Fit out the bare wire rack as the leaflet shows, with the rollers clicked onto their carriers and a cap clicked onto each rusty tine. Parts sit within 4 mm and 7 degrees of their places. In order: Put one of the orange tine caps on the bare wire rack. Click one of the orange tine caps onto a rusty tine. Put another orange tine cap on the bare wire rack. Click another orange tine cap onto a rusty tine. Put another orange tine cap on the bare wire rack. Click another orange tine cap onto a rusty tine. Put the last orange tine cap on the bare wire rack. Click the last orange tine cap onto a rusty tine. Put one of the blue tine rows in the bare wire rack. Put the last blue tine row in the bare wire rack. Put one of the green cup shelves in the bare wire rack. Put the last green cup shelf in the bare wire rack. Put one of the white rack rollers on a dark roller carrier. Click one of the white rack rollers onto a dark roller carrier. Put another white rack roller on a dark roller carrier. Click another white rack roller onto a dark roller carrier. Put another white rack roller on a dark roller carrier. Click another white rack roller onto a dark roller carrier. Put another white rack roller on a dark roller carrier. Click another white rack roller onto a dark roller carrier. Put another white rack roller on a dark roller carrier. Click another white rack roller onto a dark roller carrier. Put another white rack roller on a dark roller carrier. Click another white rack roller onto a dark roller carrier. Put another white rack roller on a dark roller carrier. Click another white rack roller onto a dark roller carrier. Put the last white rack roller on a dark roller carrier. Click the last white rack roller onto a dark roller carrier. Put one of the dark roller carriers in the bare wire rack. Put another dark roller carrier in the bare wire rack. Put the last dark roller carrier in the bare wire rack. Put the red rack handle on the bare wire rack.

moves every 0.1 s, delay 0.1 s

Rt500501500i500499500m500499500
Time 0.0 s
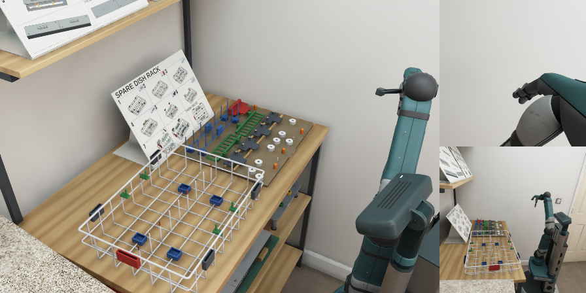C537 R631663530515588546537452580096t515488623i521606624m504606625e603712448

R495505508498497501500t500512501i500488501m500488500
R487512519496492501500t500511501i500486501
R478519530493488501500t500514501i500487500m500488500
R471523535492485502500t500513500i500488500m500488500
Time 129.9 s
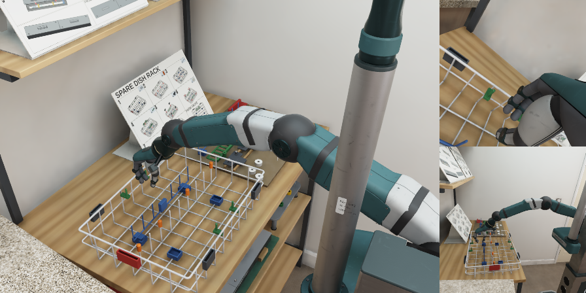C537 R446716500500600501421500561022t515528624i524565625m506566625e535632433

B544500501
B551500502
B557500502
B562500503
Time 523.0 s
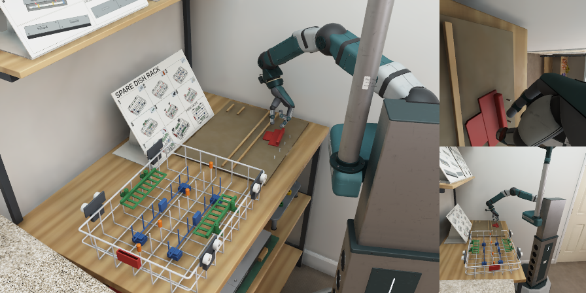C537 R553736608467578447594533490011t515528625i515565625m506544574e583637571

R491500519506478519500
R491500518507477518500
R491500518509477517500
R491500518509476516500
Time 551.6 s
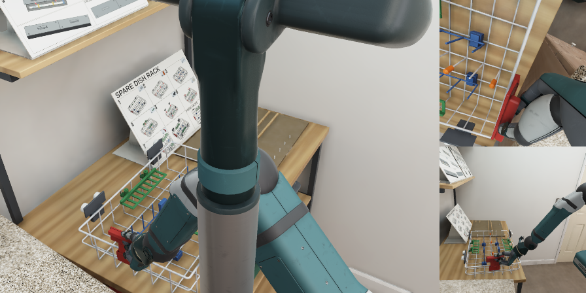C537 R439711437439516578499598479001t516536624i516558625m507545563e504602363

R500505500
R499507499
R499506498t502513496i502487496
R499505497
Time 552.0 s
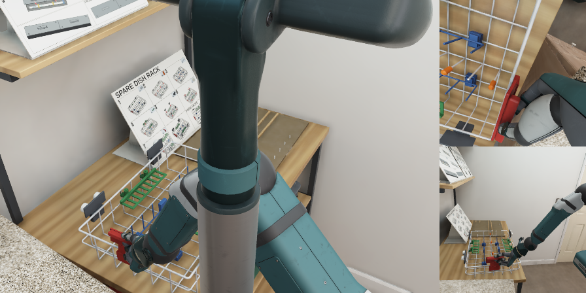C537 R439713437439516578499598479000t516536624i516558625m507545563e504603364

R499505497500499500500
R499506497
R499507497
R499507497
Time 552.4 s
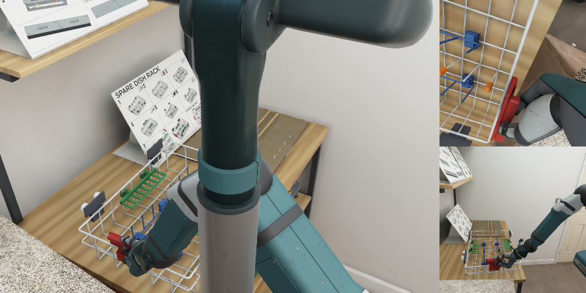C537 R439715436439516577500598479001t515536624i516558625m507545563e503604365

R499507497500499500500
R499504498
hold
R500500499
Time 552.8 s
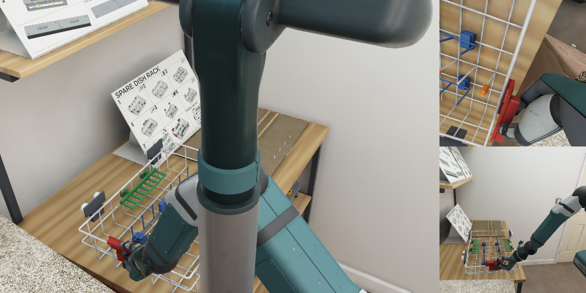C537 R438718435438516577500598479000t515536624i516558625m507545563e502606365

hold
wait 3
R499500499
hold
hold
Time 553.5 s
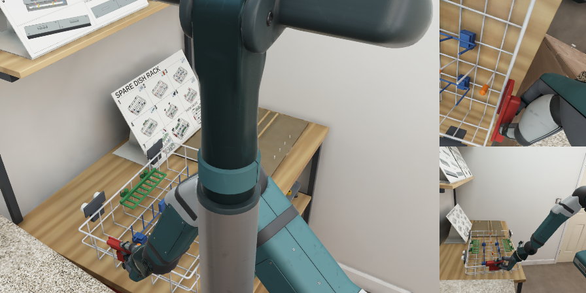C537 R438718435438516577500598479000t514536624i516558625m507545563e501606365

R500499499
hold
Rt502506498i501493498
Rt500499500i500499500
Rt500498500i500502500
Rt500496500i499504500
Rt500491500i499509499m500500502
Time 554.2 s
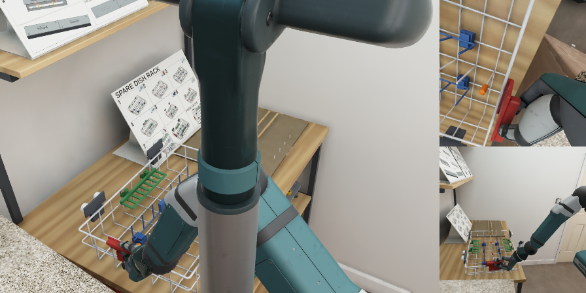C537 R438718435438516577500598479003t514534624i516560626m507545563e501606365

Rt501492500i499509499m500498506
Rt501495500m500499504
Ri500501500m500499507
hold
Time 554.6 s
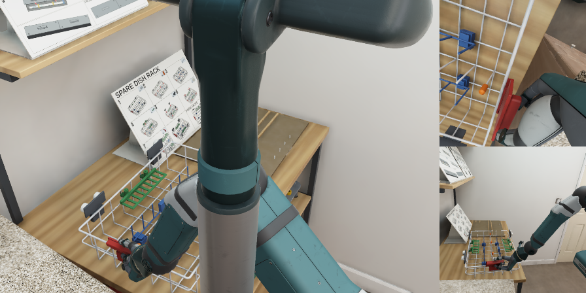C537 R438718434438516577500598479015t515526624i515569625m507544568e501606365

Rm500500505
hold
Rm499500502
hold
R502500496t500487500i500513500
R505500489500499500500t500483500i500517500
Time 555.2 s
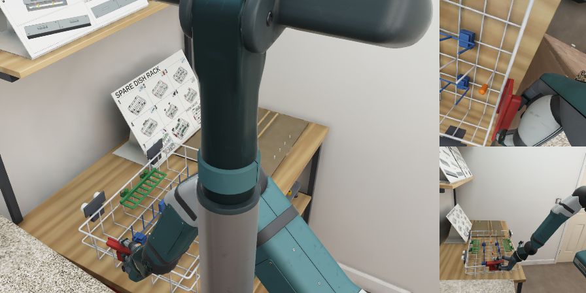C537 R438718434438516577500598479014t515526624i515568625m506543574e501606365

R507497484
R506491484500499500500i500506500
R507481486
R511470486
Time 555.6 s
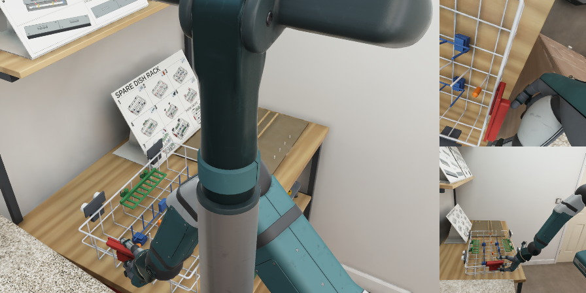C537 R440716429437516576500598479038t515510624i515584625m506543574e502603363

R516461484
R519456481
R520456480500500500500
R520456480
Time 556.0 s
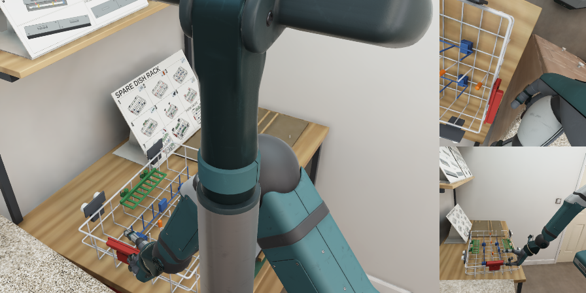C537 R446702423437516576500598479040t515509624i515584625m506543574e511590354

R518461482
R516467484
R511477489
R505489496
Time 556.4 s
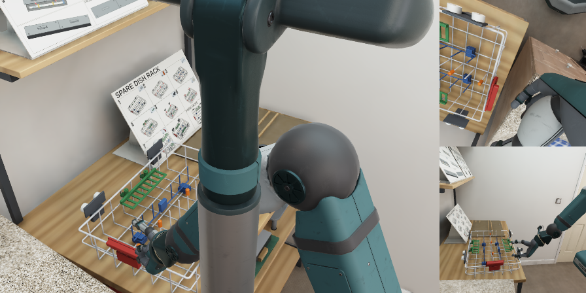C537 R453686415436516575500598479040t515509624i515584625m506543574e524579342

R501497500
hold
hold
hold
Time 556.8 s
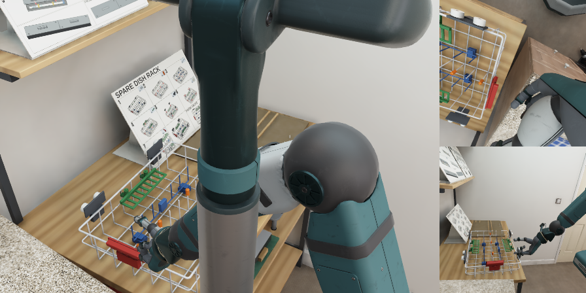C537 R454683414436516575500598479040t515509624i515584625m506543574e526578340

hold
hold
hold
hold
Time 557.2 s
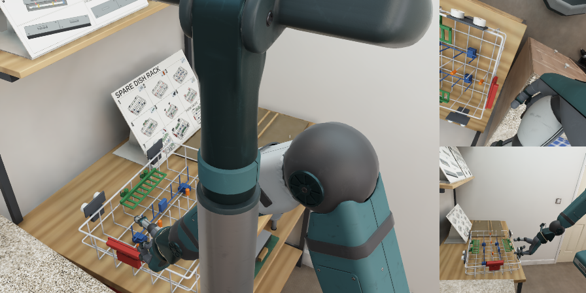C537 R455683414436516575500598479040t515509624i515584625m506543574e526578340

hold
hold
hold
hold
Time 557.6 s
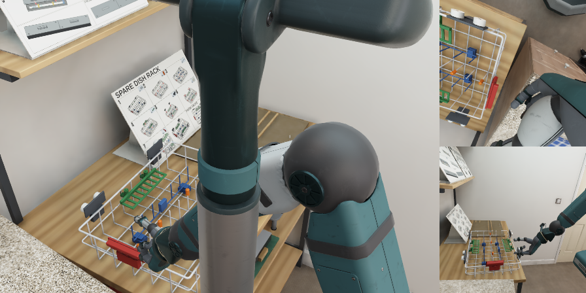C537 R455683414436516575500598479040t515509624i515584625m506543574e526578340

done
